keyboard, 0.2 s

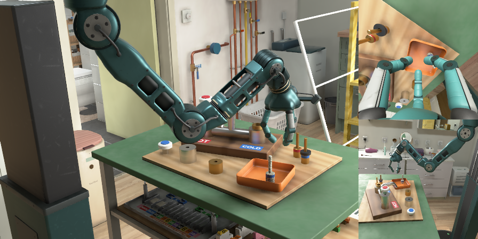R 268 493 1225, 0 100 -1, -71 -1 -70, 30, tips 0 -23 153, 20 12 153, -20 12 153. Base. Camera 631, -2 32 95, 100 6 0

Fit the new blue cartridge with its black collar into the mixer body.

> d32 w30 e1
